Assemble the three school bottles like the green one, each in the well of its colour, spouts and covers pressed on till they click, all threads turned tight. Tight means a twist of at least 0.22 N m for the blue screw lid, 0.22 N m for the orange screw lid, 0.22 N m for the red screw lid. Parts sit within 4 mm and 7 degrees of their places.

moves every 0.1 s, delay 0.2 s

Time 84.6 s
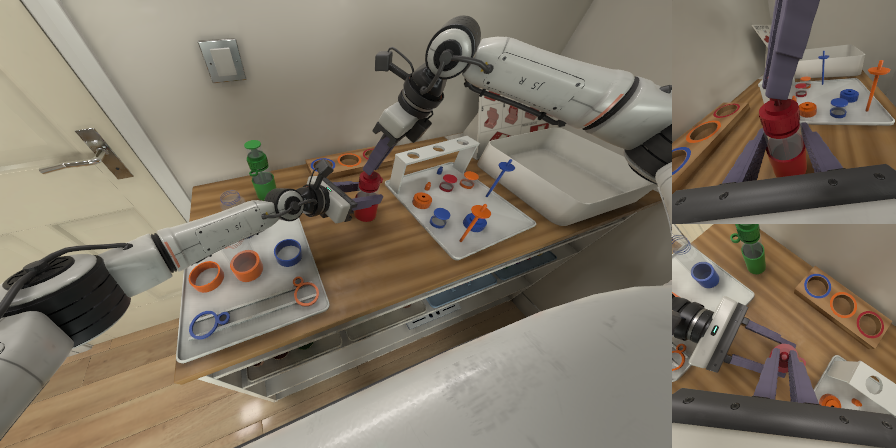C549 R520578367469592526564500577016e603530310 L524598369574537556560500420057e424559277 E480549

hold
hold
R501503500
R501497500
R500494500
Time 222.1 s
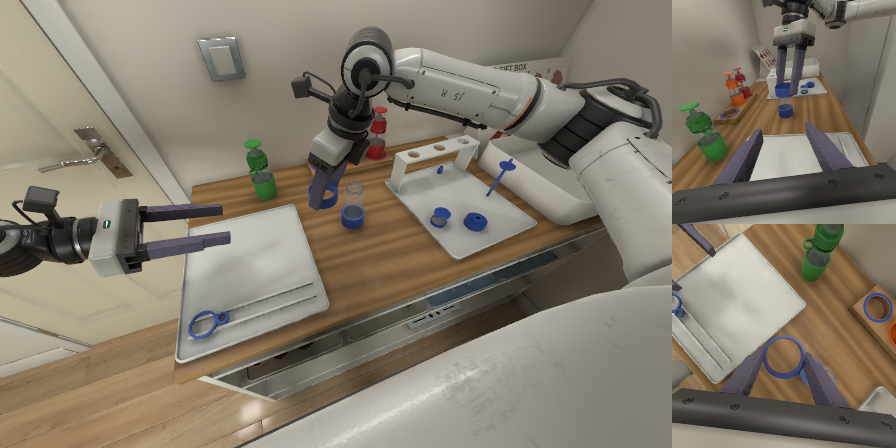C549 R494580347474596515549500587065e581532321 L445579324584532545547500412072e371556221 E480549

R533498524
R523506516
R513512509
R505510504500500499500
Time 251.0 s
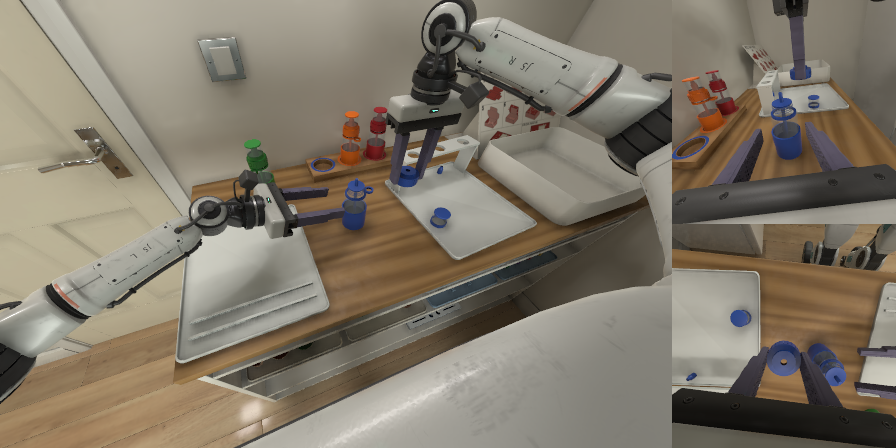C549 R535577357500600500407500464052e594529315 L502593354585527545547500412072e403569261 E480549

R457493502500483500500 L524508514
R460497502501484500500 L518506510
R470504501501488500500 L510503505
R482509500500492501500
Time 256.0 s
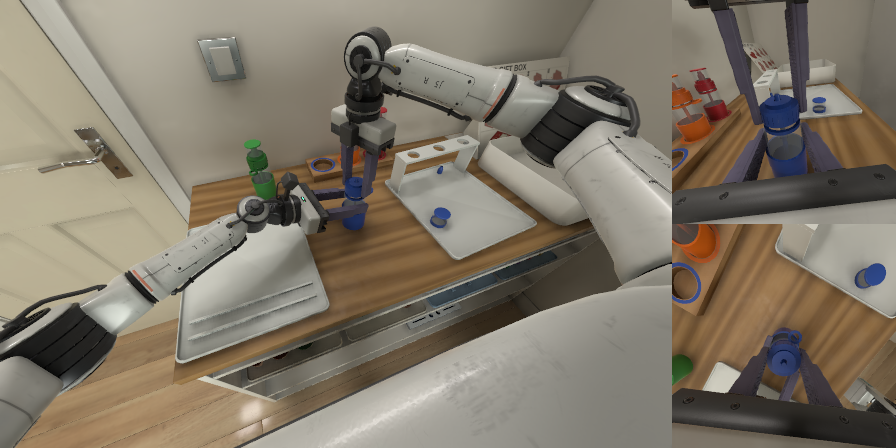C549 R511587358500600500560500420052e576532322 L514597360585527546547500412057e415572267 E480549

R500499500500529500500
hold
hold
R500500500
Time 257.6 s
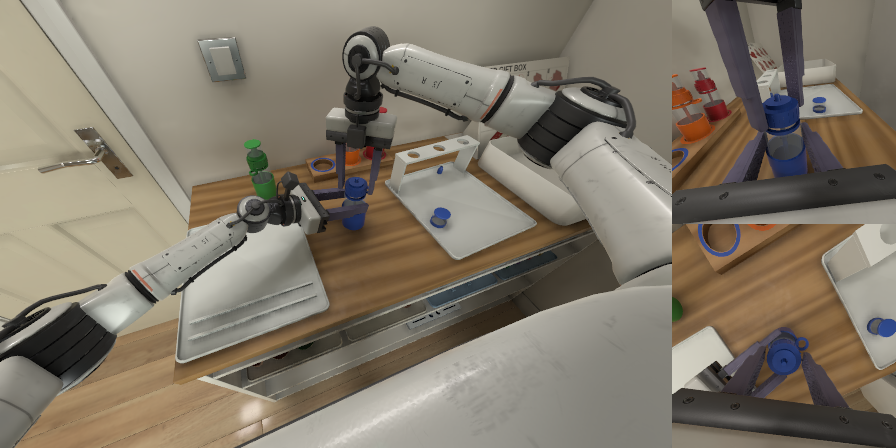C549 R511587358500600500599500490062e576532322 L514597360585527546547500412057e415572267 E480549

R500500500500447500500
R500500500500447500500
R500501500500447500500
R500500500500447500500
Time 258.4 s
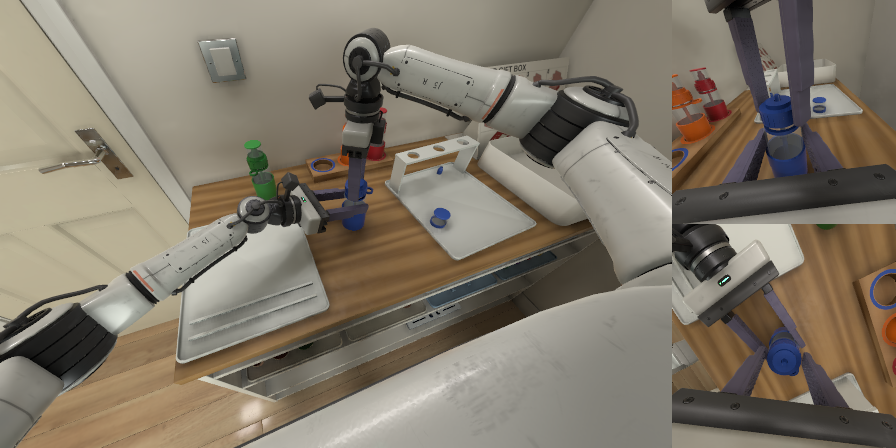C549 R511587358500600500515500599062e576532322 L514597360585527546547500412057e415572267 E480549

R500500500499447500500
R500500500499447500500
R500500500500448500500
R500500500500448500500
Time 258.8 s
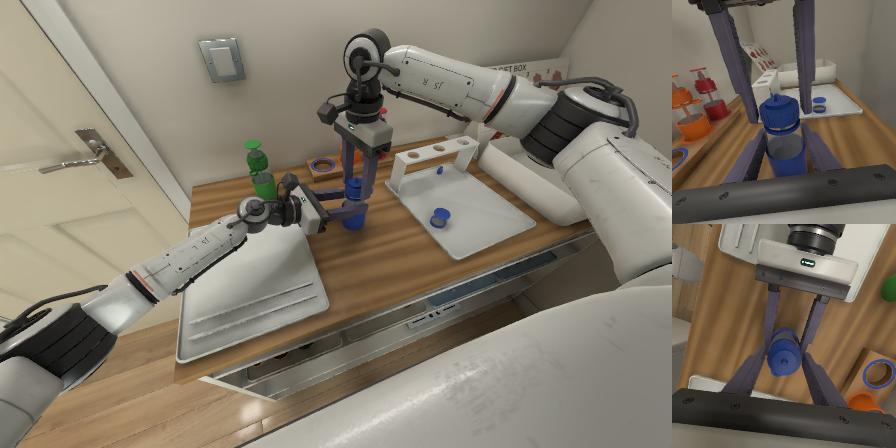C549 R511587358500600500431500572062e576532322 L514597360585527546547500412057e415572267 E480549

R500500500500447500500
R500500500500447500500
R500500500500447500500
R500500500500451500500
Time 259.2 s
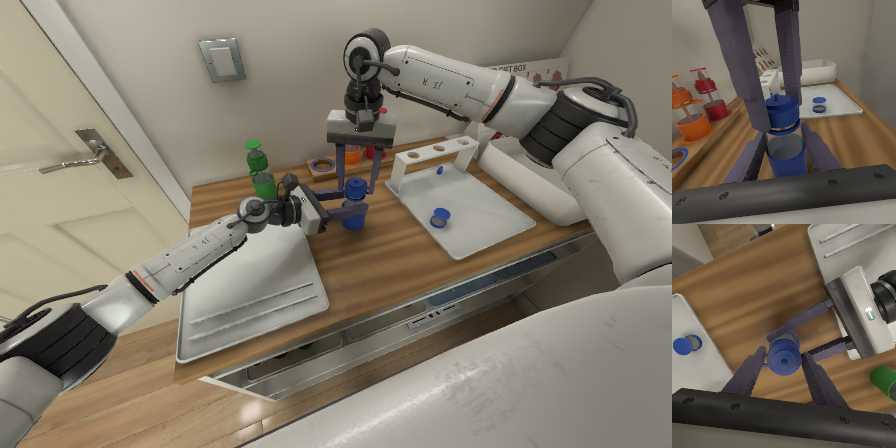C549 R511587358500600500400500499062e576532322 L514597360585527546547500412057e415572267 E480549

R500500500500470500500
R500500500500490500500
hold
R500500500500500500486
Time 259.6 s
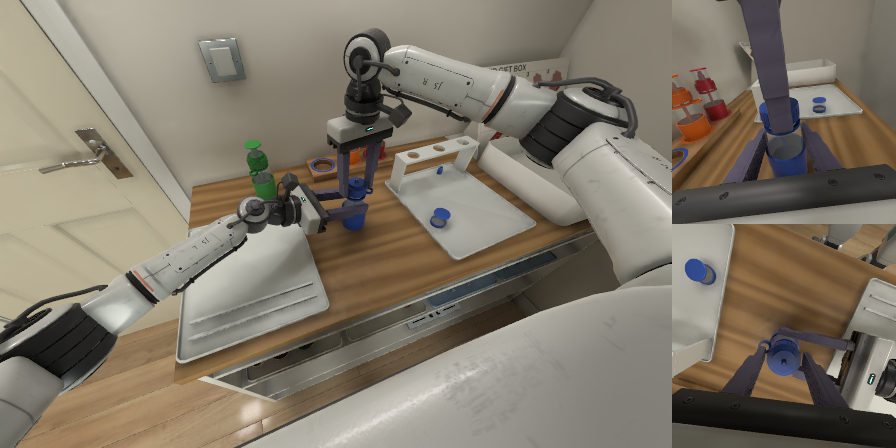C549 R511587358500600500417500445062e576532322 L514597360585527546547500412057e415572267 E480549

hold
hold
hold
hold
R500500500500500500493
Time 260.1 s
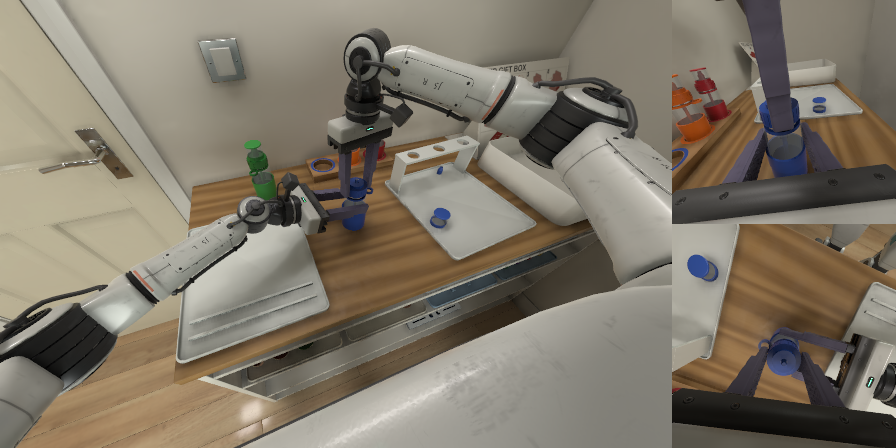C549 R511587358500600500417500445052e576532322 L514597360585527546547500412057e415572267 E480549

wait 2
R500501500500500500504
R500503500500504500500
R500503500500523500500
R500503500500542500500e501498499
R500503500500550500500
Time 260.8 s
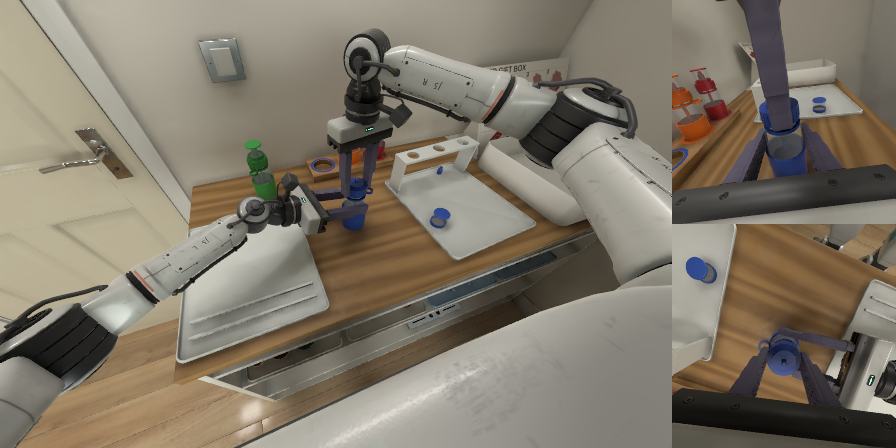C549 R511587358500600500413500451052e576532322 L514597360585527546547500412057e415572267 E480549

R500503500500552500500
R500503500500553500500
R500503500500553500500
R500503500500552500500
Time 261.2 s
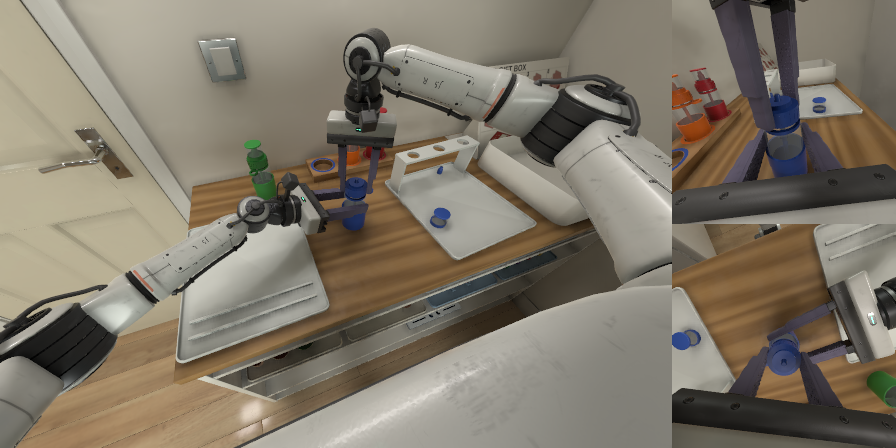C549 R511587358500600500403500524052e576532322 L514597360585527546547500412057e415572267 E480549

R500502500500552500500
R500502500500552500500
R500502500500553500500
R500502500500553500500
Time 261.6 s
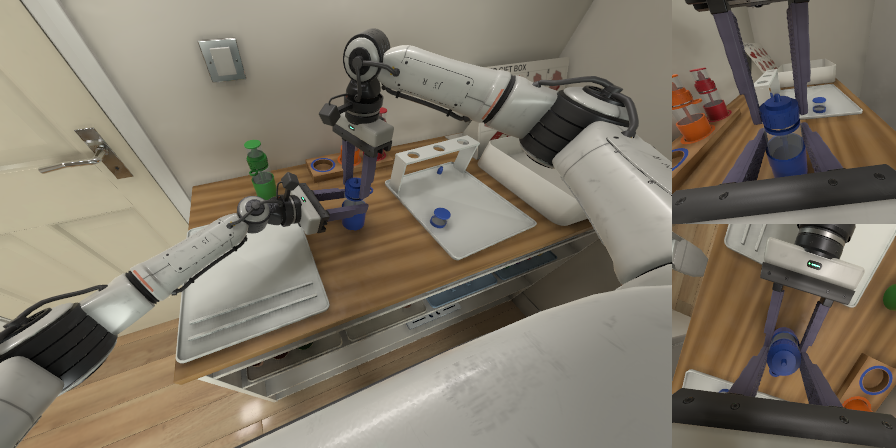C549 R511587358500600500449500586052e576532322 L514597360585527546547500412057e415572267 E480549

R500502500500552500500
R500502500500552500500
R500502500500553500500e501499500
R500502500500553500500
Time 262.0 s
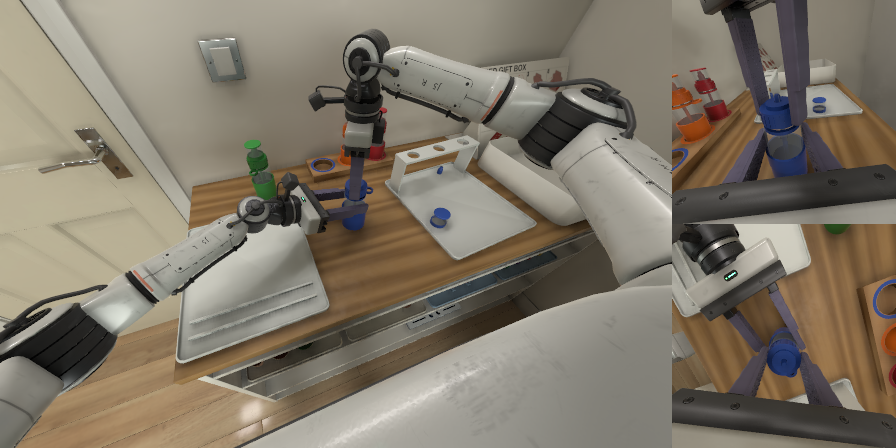C549 R511587358500600500526500596052e576533322 L514597360585527546547500412057e415572267 E480549

R500501500500552500500
R500501500500552500500
R500501500500552500500
R500501500500552500500
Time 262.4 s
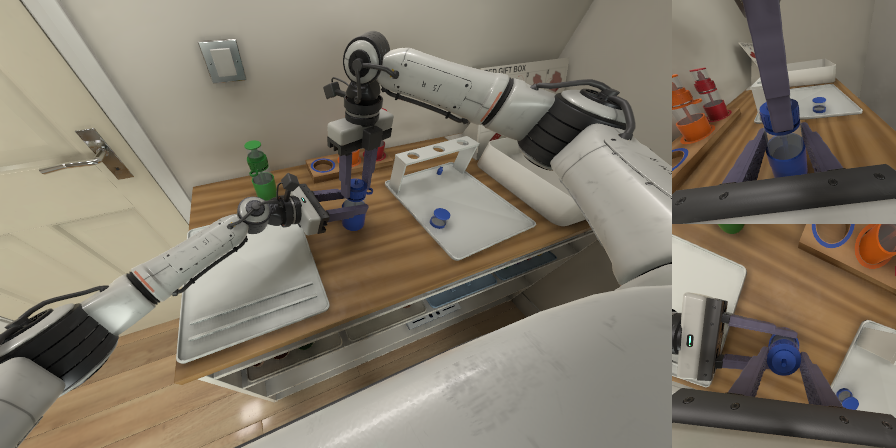C549 R511588358500600500592500539052e576533322 L514597360585527546547500412057e416572267 E480549

R500501500500552500500
R500501500500551500500
R500501500500550500500e500497500 Le499500500
R500501500500542500500
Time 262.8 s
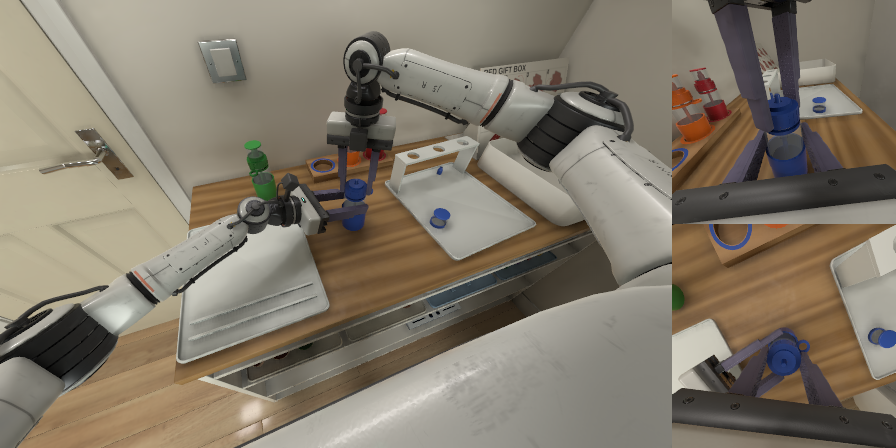C549 R511588358500600500596500471052e576534322 L514597360585527546547500412057e416572267 E480549

R500500500500531500500
R500500500500517500500
hold
hold
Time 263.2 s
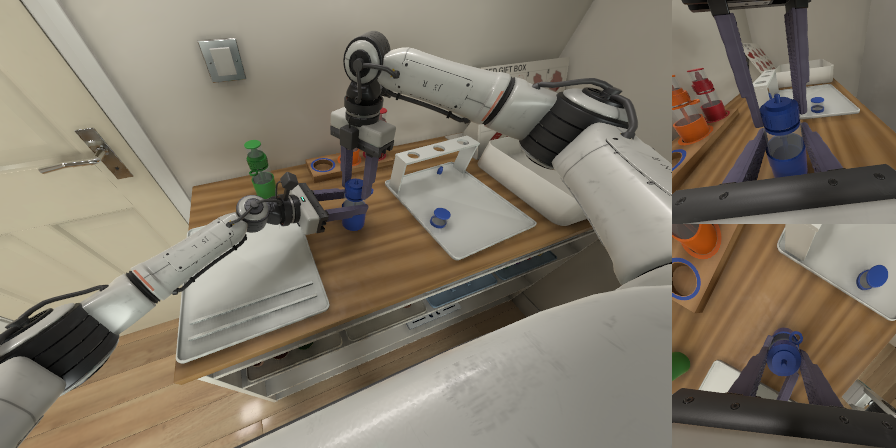C549 R511588358500600500568500427053e576533322 L514597359586527544545500411057e416572267 E480549

hold
R499500500500502500514
hold
hold
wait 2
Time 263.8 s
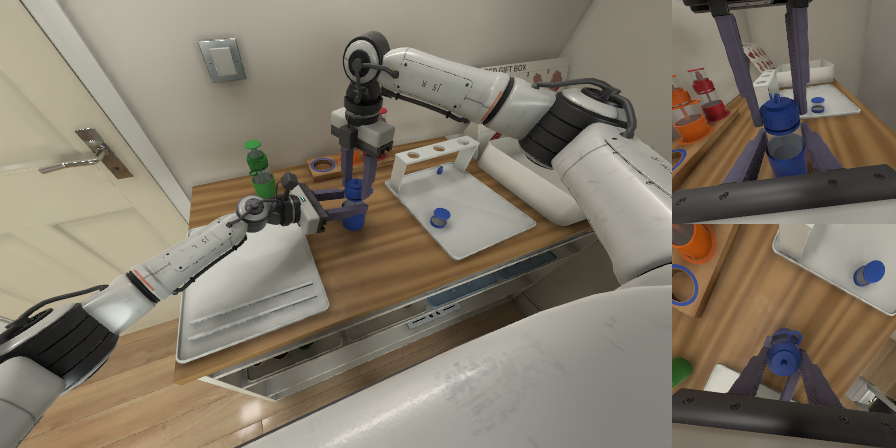C549 R511588358500600500566500425064e576533322 L514597360585527545547500412057e416572267 E480549

hold
R500493500
R501482500
R507474497501497499500
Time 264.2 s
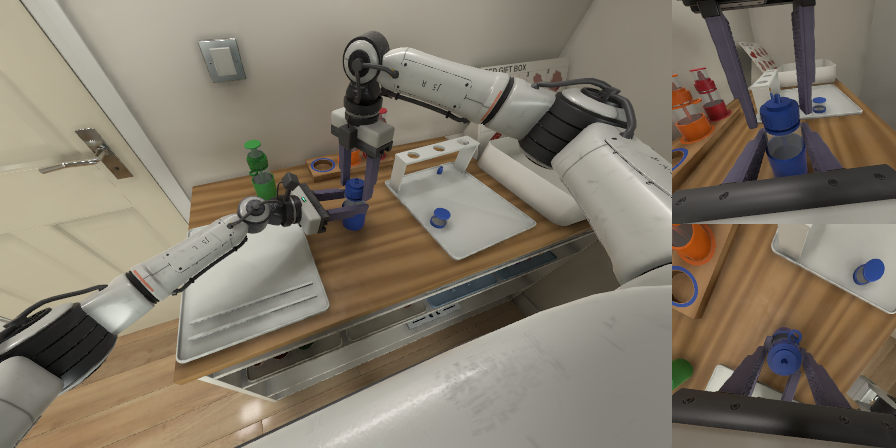C549 R511588358500600500565500424066e576533322 L515597360585527546547500412057e415572267 E480549

R517472491504492496500
R532482495506487494464e523486492
R548499507507484493500
R557513517508483493500
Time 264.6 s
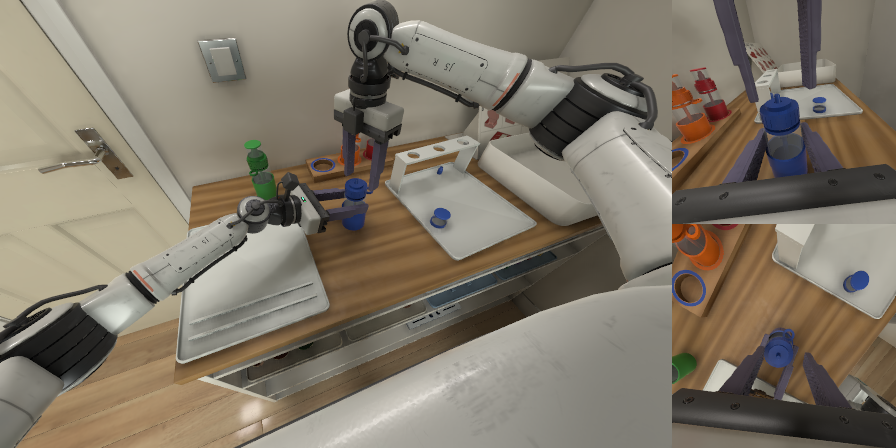C549 R516577356503600505571501430066e582526320 L514597360585527546547500412057e415572267 E480549

R558518522509482494500
R556519524509481494500
R555520526510481494500
R553521528511482496500
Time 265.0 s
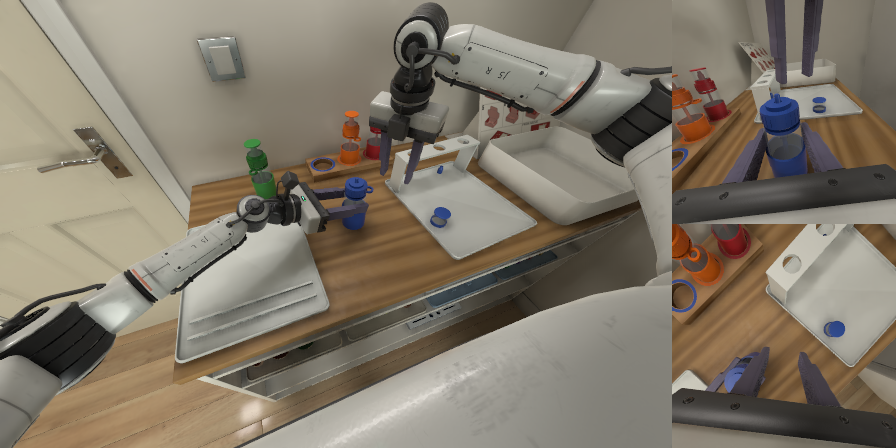C549 R538581362510598517586501449039e596528314 L514596360585527546547500412057e415571267 E480549

R552521529511482497500
R551522529511481497500
R549523530512481498500
R547524532512482499500
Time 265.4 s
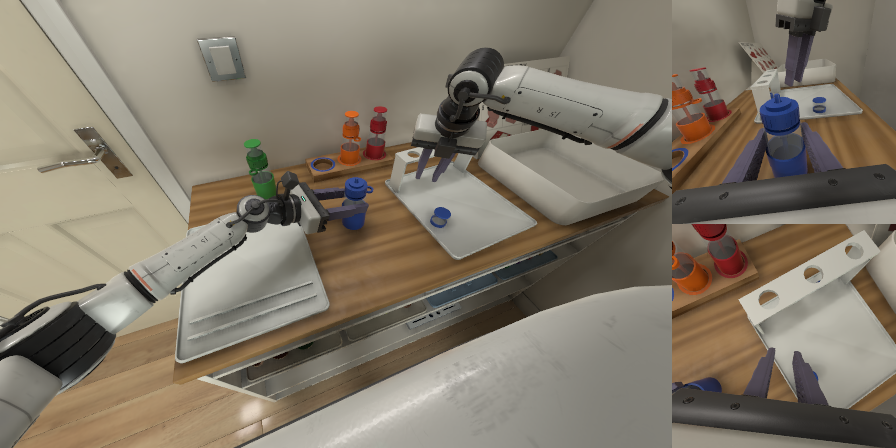C549 R565591376508592538598500479030e616534298 L514597360585527546547500412057e415571267 E480549

R544525533512481500500
R540525533512482501500
R535524532511484501500
R527521528509486501500
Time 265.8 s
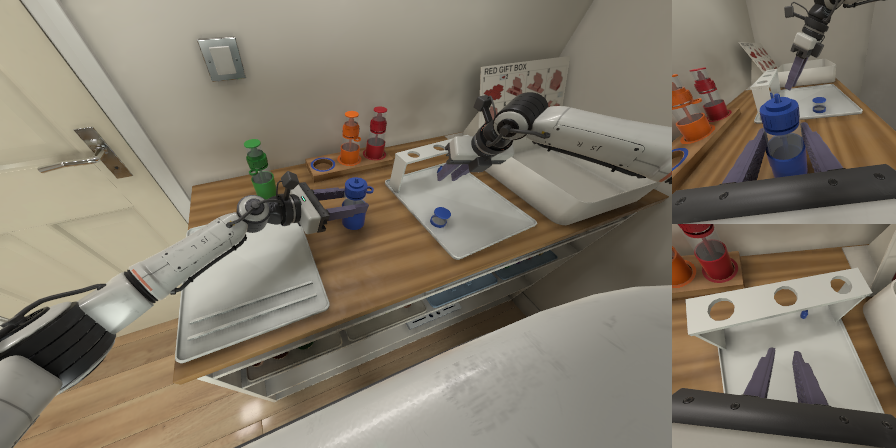C549 R586602390496584554600500508030e623536287 L514597360585527546547500412057e415571267 E480549

R517516522507490502500e496503507
R509509514504495502500
R502503507502498500500
L500500500
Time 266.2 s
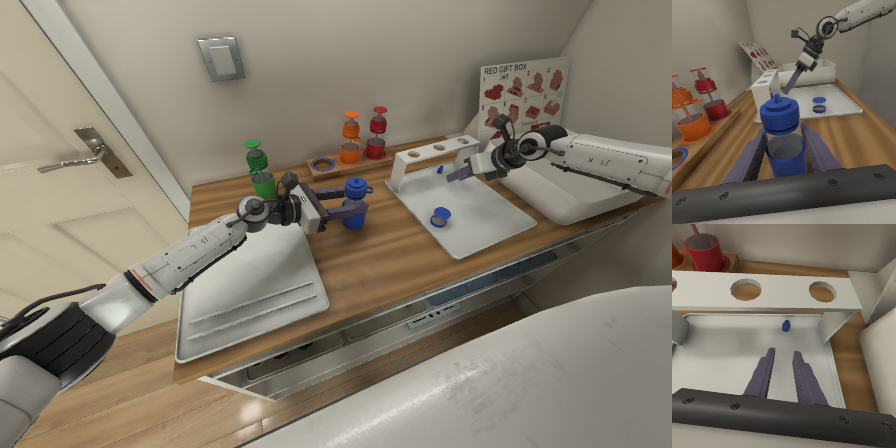C549 R597611401483577562597500526030e622538289 L514597360585527546547500412057e415571267 E480549

R500500500
hold
R498500504
R494500512
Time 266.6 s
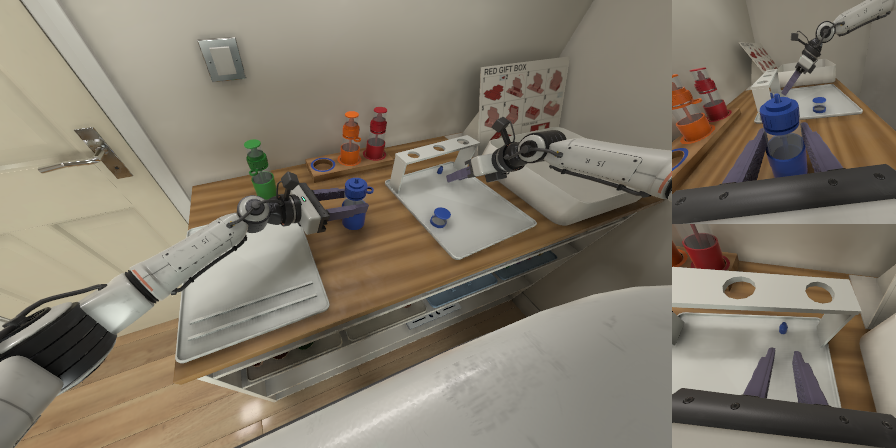C549 R597611402483576562596499527030e622538289 L514597360585527546547500412057e415572267 E480549

R491501519
R490501522
R490501522
R490501522
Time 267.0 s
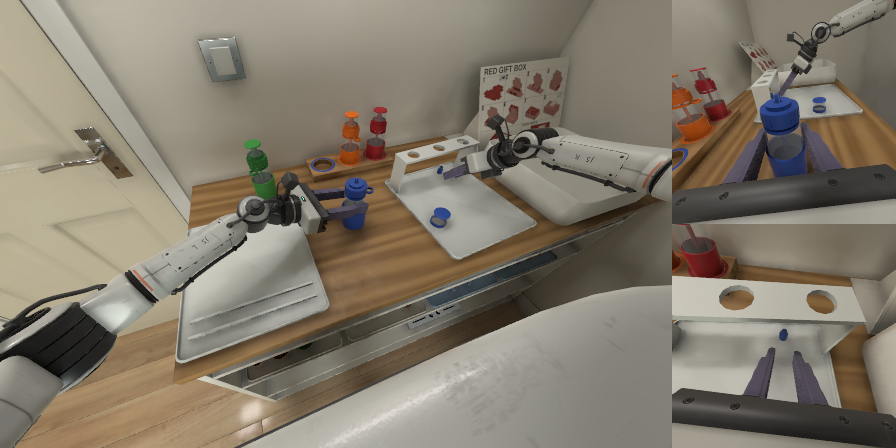C549 R595611407483576562596500527030e619539294 L514597360585527546547500412057e415572267 E480549

R492503517
R496507509
R499507504
hold
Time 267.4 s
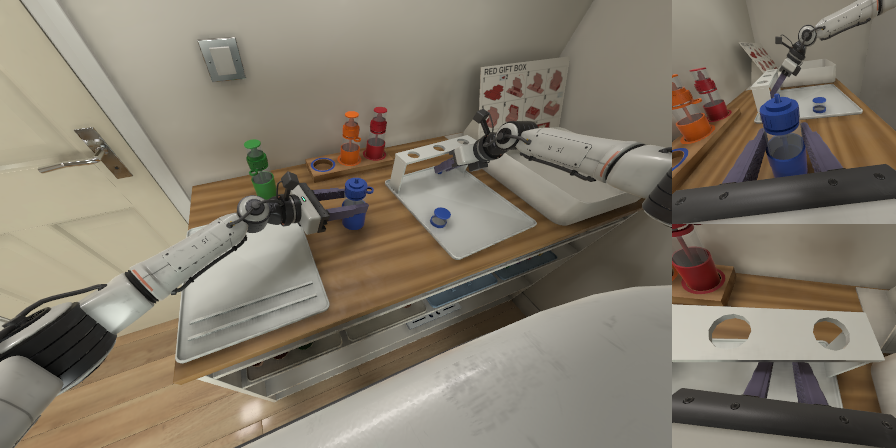C549 R590612416483577562596500527030e611542302 L514597360585527546547500412057e415571267 E480549

hold
R500500500500500500479
hold
hold
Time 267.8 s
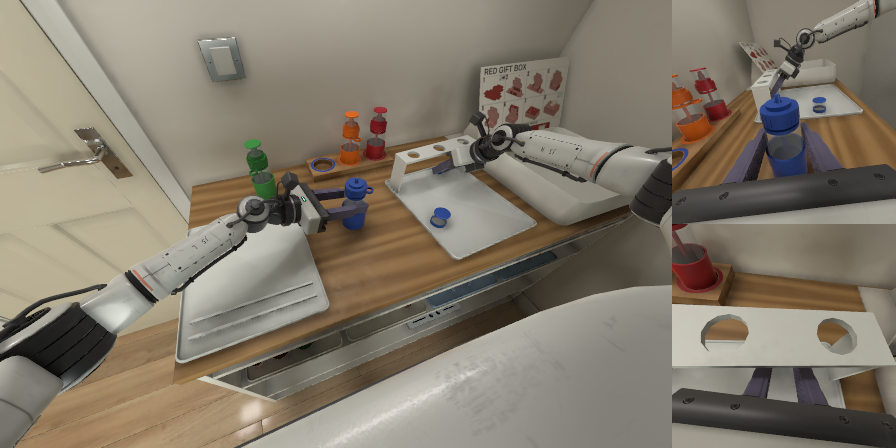C549 R590614417483577562596500527030e610543303 L514597360585527546547500412057e415572267 E480549

hold
hold
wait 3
R503494493
R507489485
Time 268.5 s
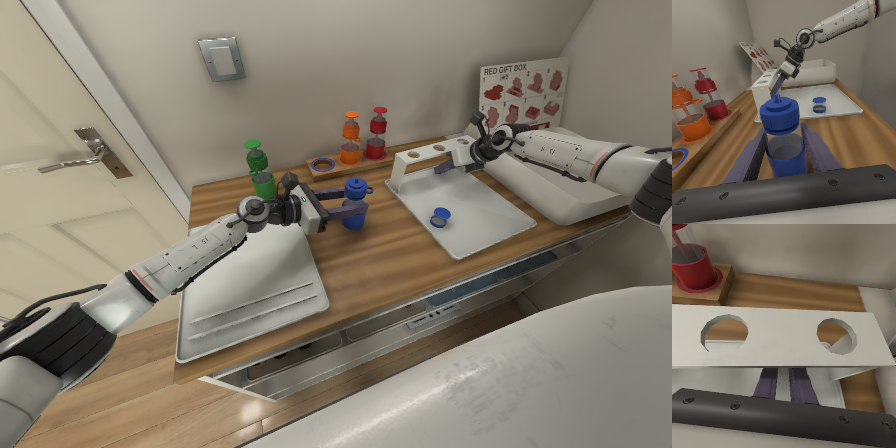C549 R590614417483577562596500527016e610543303 L514597360585527546547500412057e415572267 E480549

R513492472
R514496462
R502492457500497501500
R485485456499494501500
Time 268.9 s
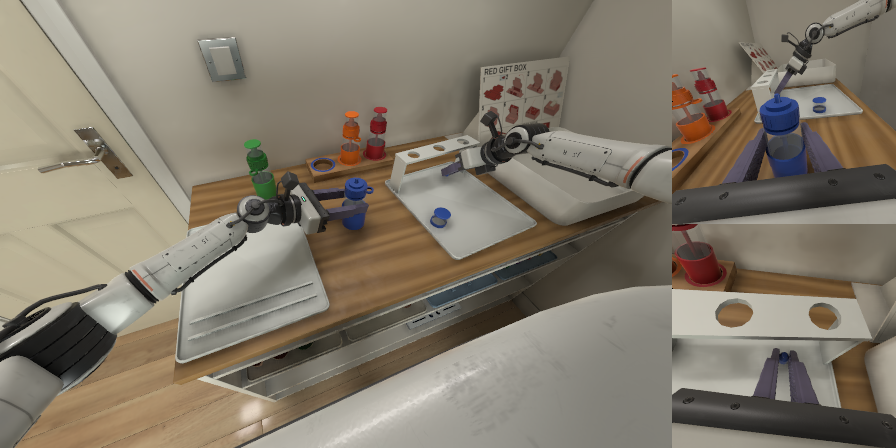C549 R594611408484576562596499526016e617540296 L514597360585527546547500412057e415572267 E480549

R468478462499492500500
R457473469499491500500
R451472473499491500500
R449473475499491500500
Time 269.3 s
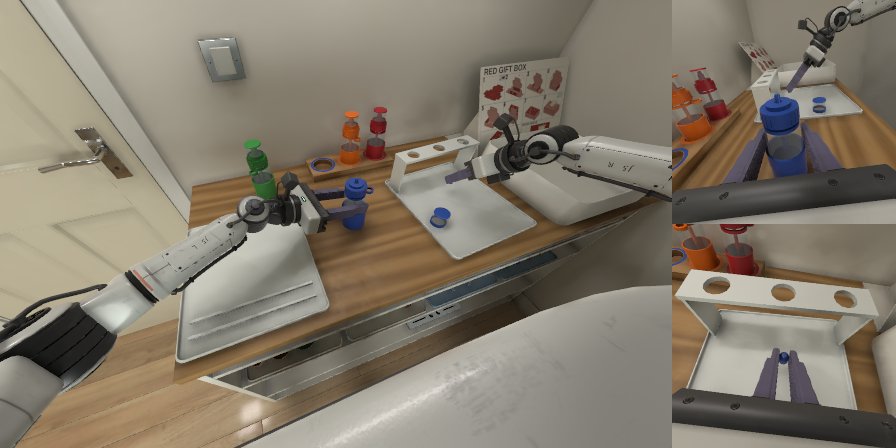C549 R585603390478576561594500535016e626535282 L514597360585527546547500412057e415572267 E480549

R449473477500491500500
R449473478500490501500
R448473479499491501500
R447474479499491500500
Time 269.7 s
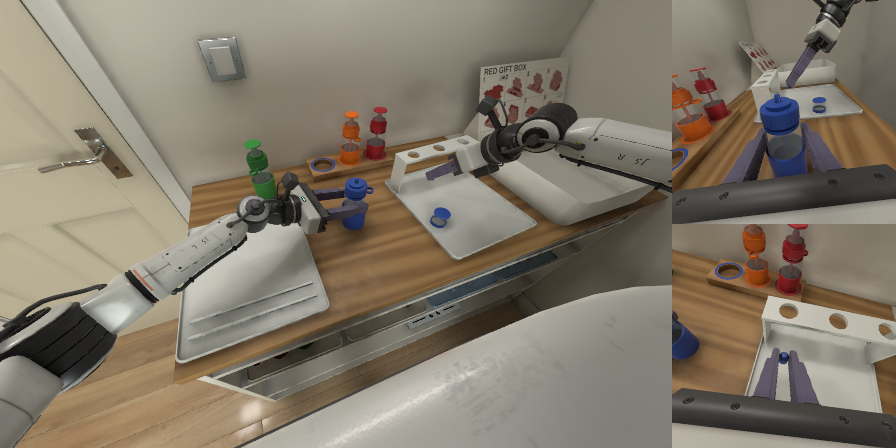C549 R563591379470576557588499547016e628534279 L514597360585527546547500412057e415572267 E480549

R447475479500491500500e489497519 Le500500500
R447476480500491500500
R447477480500491500500
R447481480500491500500
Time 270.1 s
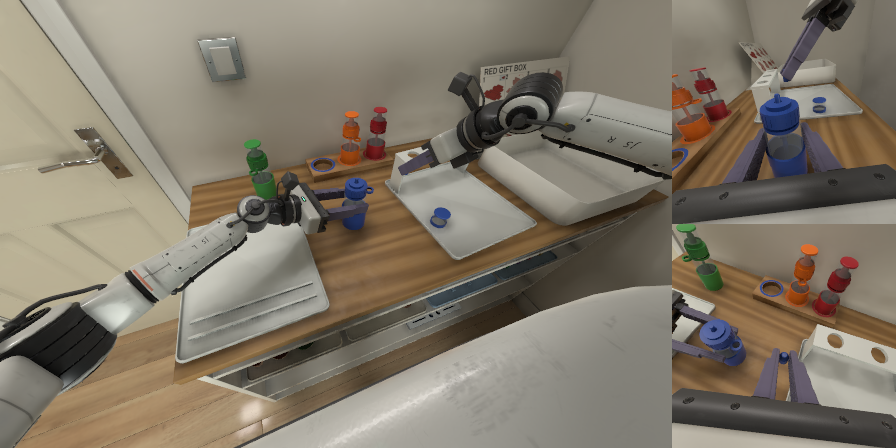C549 R537578368462577552580499560016e622533289 L514597360585527546547500412057e415572267 E480549

R450485482500492501500
R456491485500493501500
R470503489500495500500e485497515
R484511494500497500500
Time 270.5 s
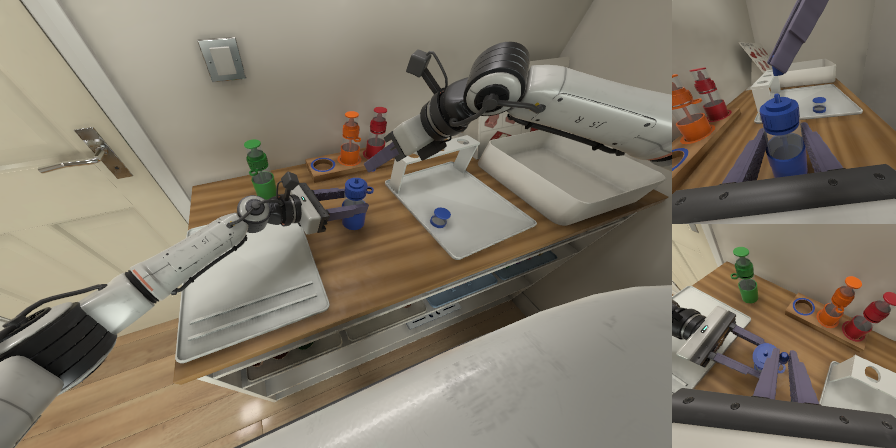C549 R517571361456577547573500568016e615532298 L514597360585527546547500412057e415572267 E480549

R493508497
hold
hold
hold
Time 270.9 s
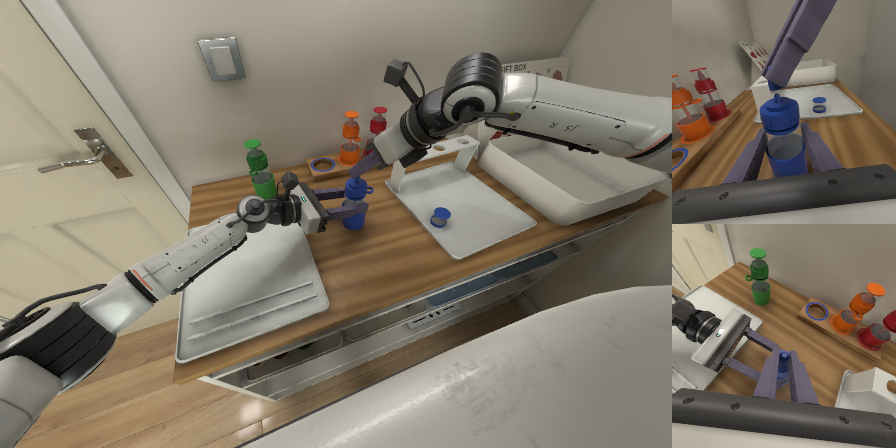C549 R510574359455577545570500571016e611532303 L514597360585527546547500412057e415571267 E480549

R501503500
R500505500499500500500
R500505500
R500504500
R500504500
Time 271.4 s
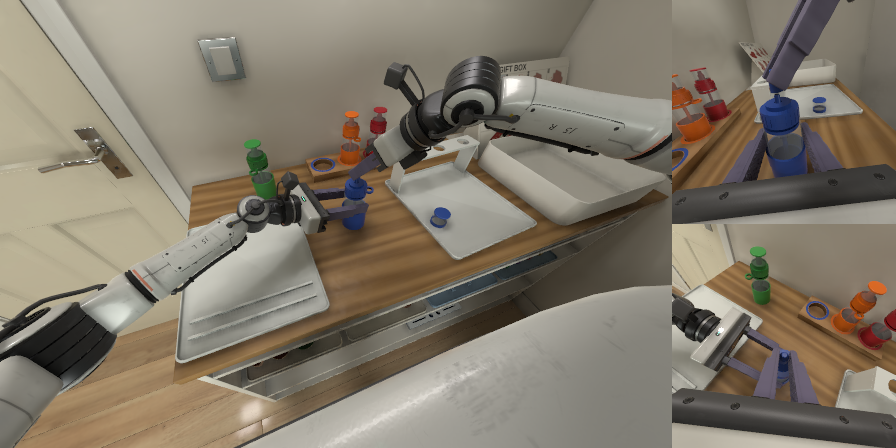C549 R510575359455577545570500571016e611532303 L514597360585527546547500412057e415571267 E480549

R500505500
R500505500
R500506499
R500504499
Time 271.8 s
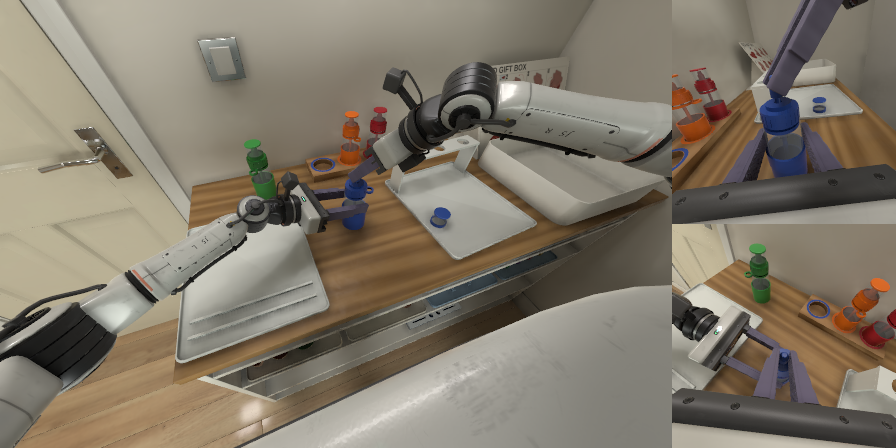C549 R510577359455577545570500571016e611533303 L514597360585527546547500412057e415572267 E480549

hold
hold
R500500499500500500511
hold
hold
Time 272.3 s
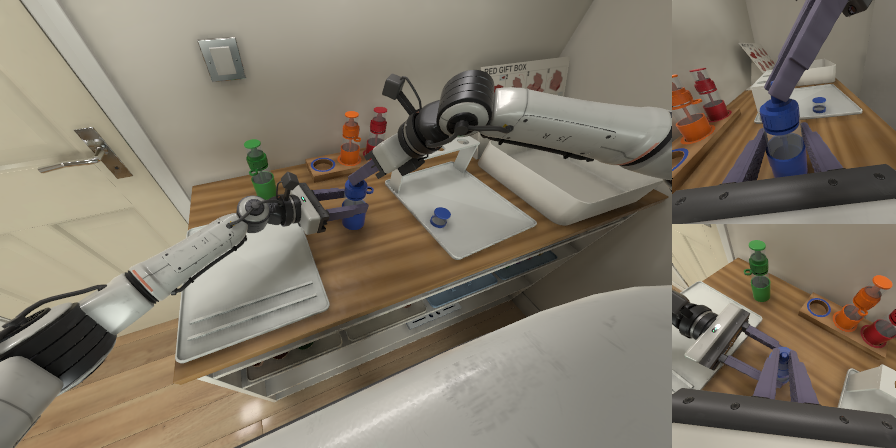C549 R510579359455577545570500571016e611533302 L514597360585527546547500412057e415572267 E480549

hold
R500498501
R499489501
R499481501499500499500
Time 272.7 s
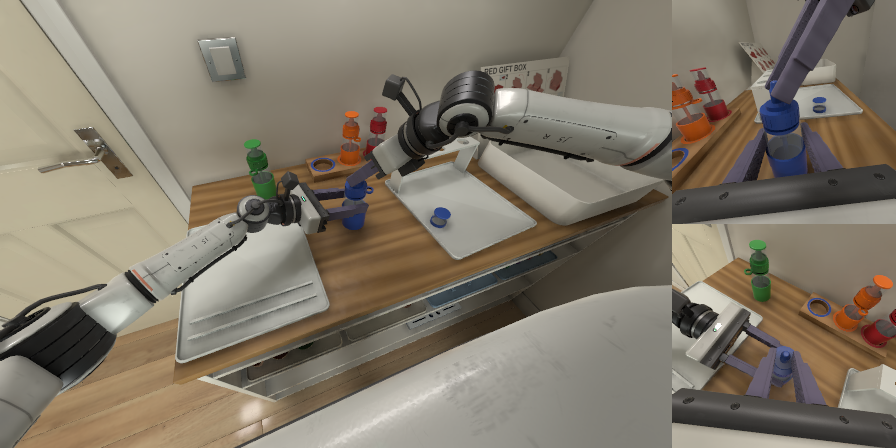C549 R510579358455577545570500571027e611533302 L514597360585527546547500412057e415571267 E480549

R500486501495500495500
R501495500491500491500
R500499500489500488500
R501500500488500488500
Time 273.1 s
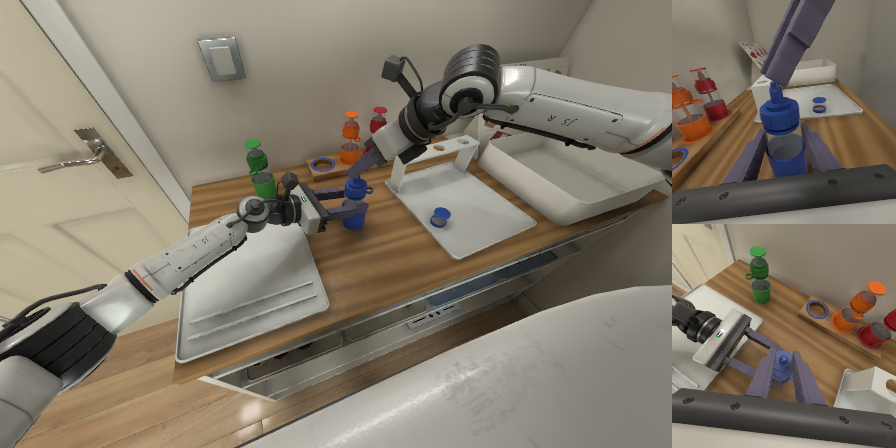C549 R510573359459581541570500571027e606530307 L514597360585527546547500412057e415571267 E480549

R501500499488500488500
R501500499489500488500
R500499499489500488500
R501498500488500488500
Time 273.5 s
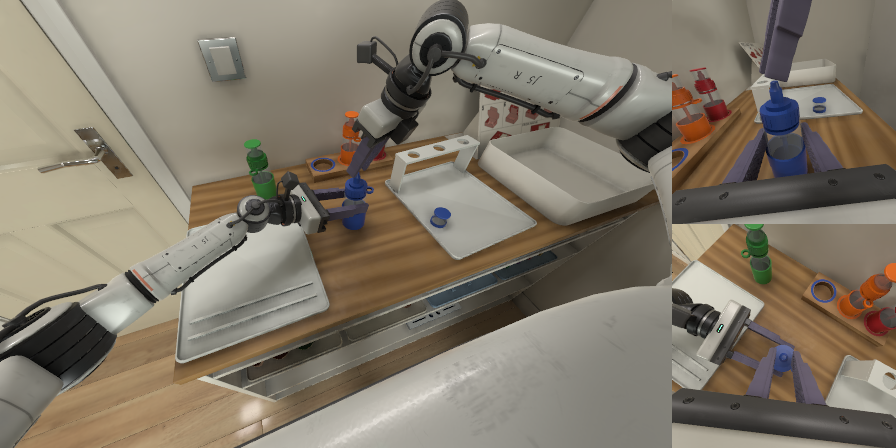C549 R511573358472592526570501571027e597527313 L514597360585527546547500412057e415571267 E480549

R501499500489500488500
R501499499490500489500
R501499499492500491500
R500499500495500494500
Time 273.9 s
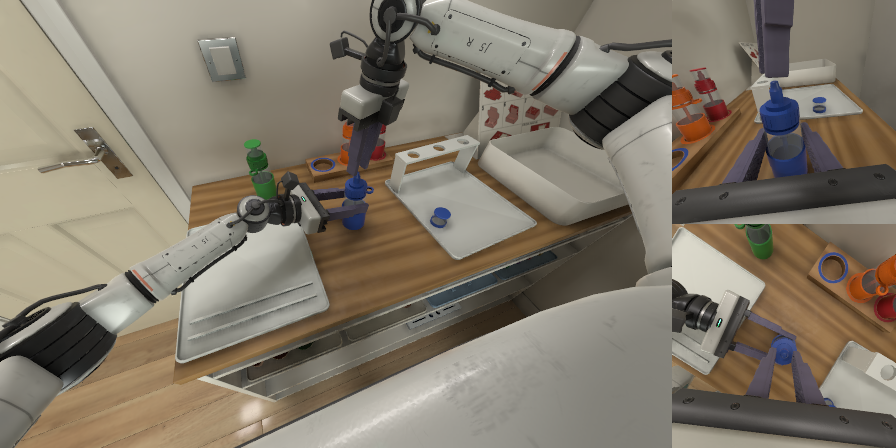C549 R511573358492599507570501571027e580522320 L514597360585527546547500412057e415572267 E480549

R500499500498500497500
hold
hold
R500500500500500500479
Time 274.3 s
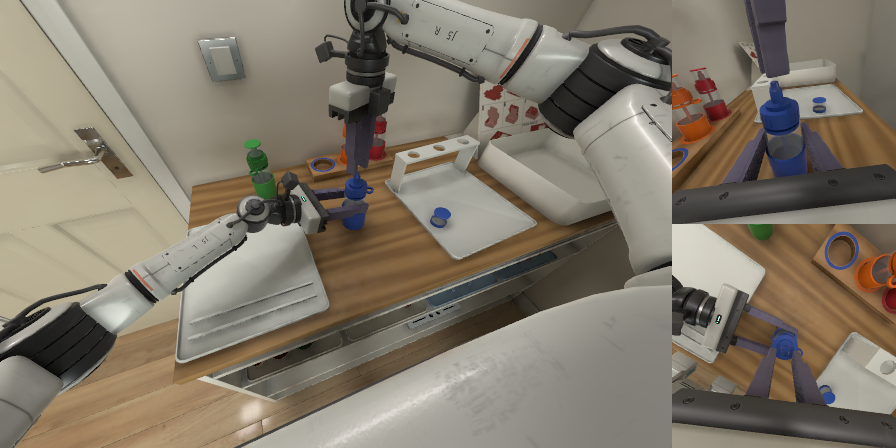C549 R511572358500600500570500571027e575521322 L514597360585527546547500412057e415571267 E480549

hold
hold
hold
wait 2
R500501500
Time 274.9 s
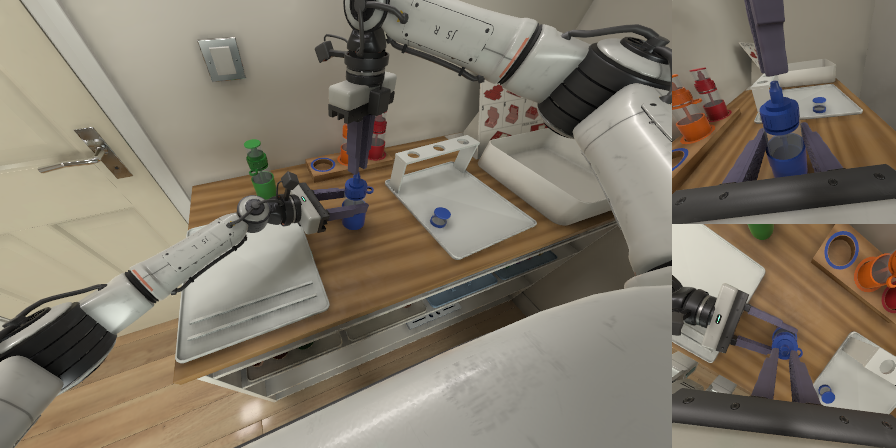C549 R511572358500600500570500571002e575521322 L514597360585527546547500412057e415572267 E480549

R501504500
R501508500
R500511500
R499513500e501501500
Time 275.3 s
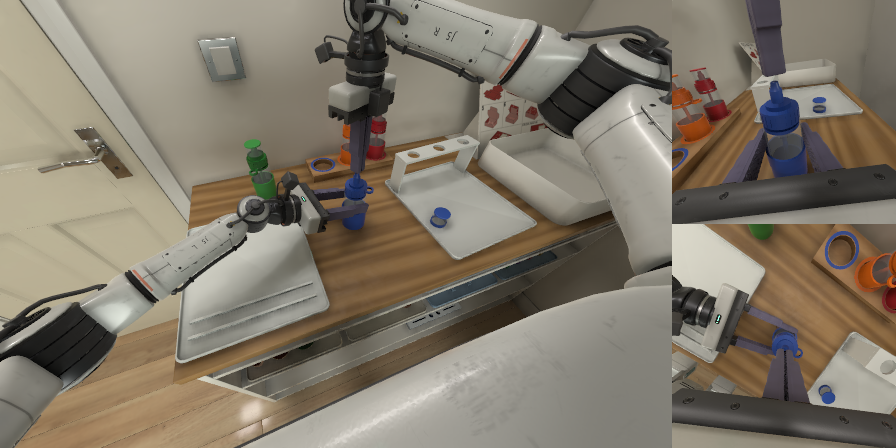C549 R511573358500600500570500571002e575522322 L514597360585527546547500412057e415571267 E480549

R500516500e502503500
R501520500
hold
hold
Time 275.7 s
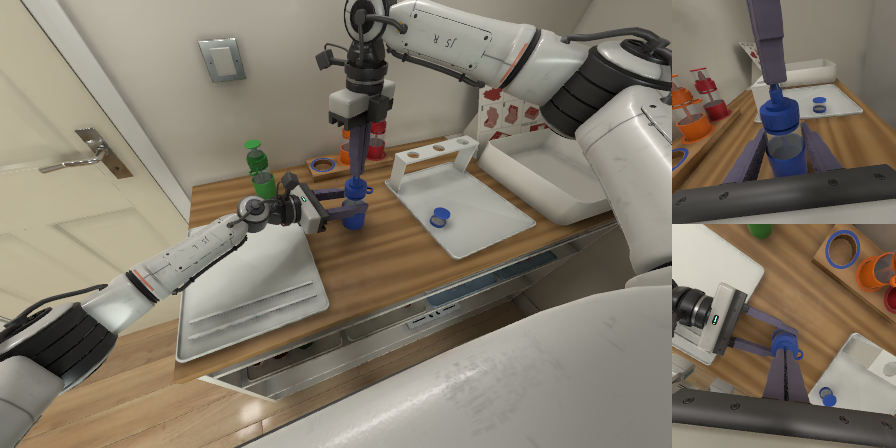C548 R511575358499600501570500571002e576522322 L514597360585527546548500412057e416572268 E480549

R500515501
R500509501
R500502501
R500495500
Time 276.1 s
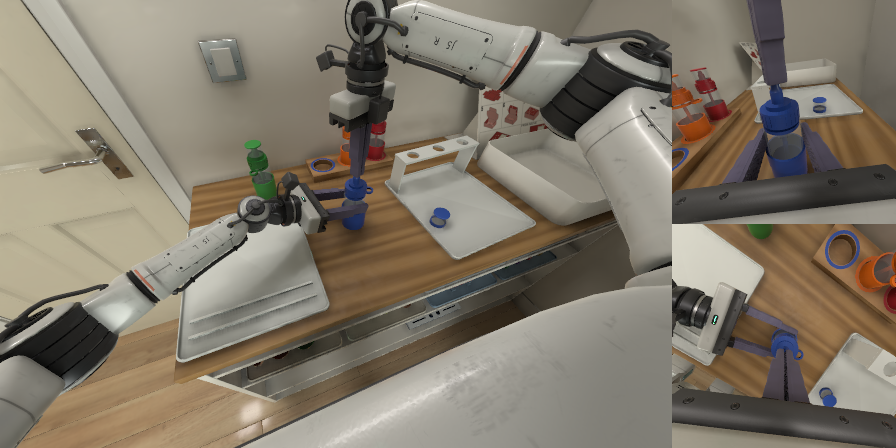C548 R511575358500600501570500571002e575522322 L514597360585527546548500412057e415572268 E480549

R500493500
hold
hold
hold
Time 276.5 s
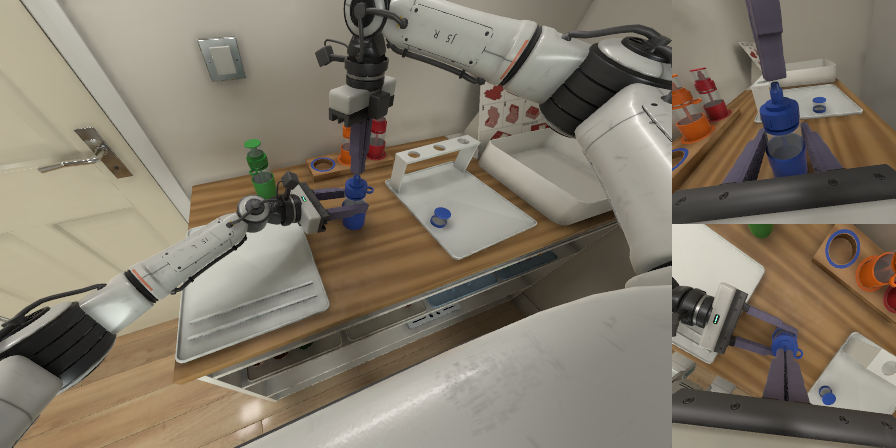C549 R511573358500600500570500571002e575521321 L514597360585527546547500412057e415571267 E480549

R500500500500500500527
hold
hold
hold
hold
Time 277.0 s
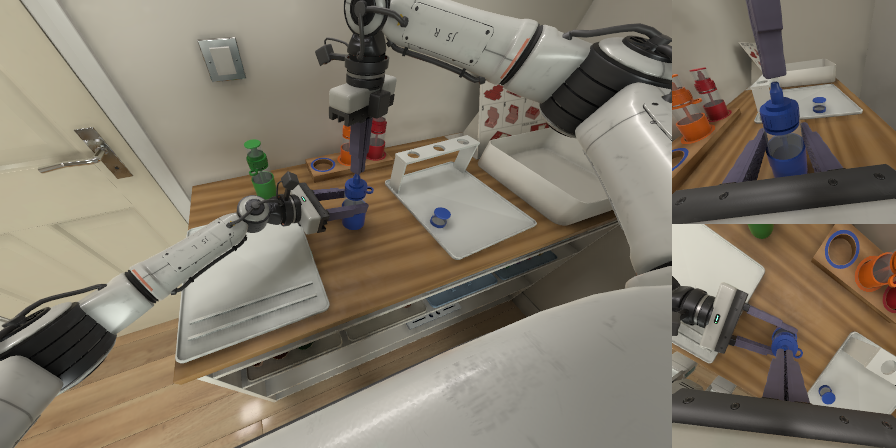C549 R511573358500600500570500571021e575520321 L514597360585527546547500412057e415571267 E480549

hold
R500498500
R502489500
R507481500
R523486500
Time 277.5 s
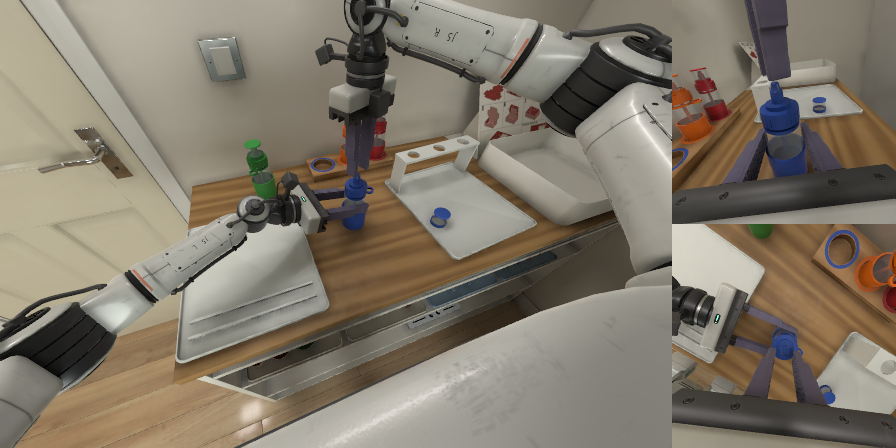C549 R511572358500600500570500571029e575520321 L514597360585527546547500412057e415571267 E480549

R540497500500500500529
R548508499
R548515499
R547520499
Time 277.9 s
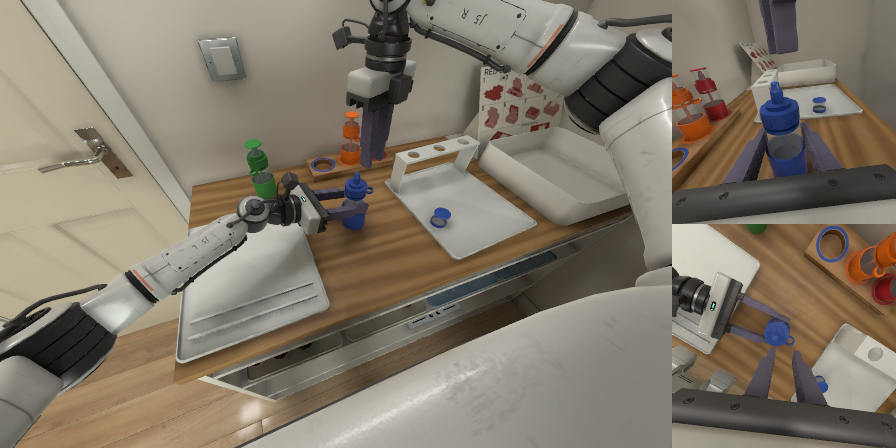C549 R521568358500600500570500571029e583519319 L514597360585527546547500412057e415572267 E480549

R546523499
R545525499
R544526499
R542528499
